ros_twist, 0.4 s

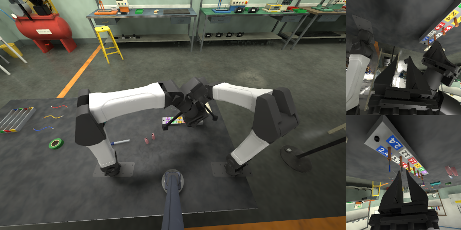R 356 -118 75, 19 47 -86, -92 38 0, 15. L 225 -97 171, 12 -57 -81, 98 19 0, 26. Head 0 52. Camera -85 0 638, 62 0 -79, 0 -100 0

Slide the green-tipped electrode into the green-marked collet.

right_twist: {linear: {x: 0.020, y: -0.009, z: 0.093}, angular: {x: 0.04, y: -0.07, z: 0.00}}
right_gripper: {position: 0.026}
left_twist: {linear: {x: 0.044, y: 0.028, z: -0.013}, angular: {x: 0.05, y: 0.18, z: 0.35}}
left_gripper: {position: 0.026}
head: {pan: 0.00, tilt: 0.00}
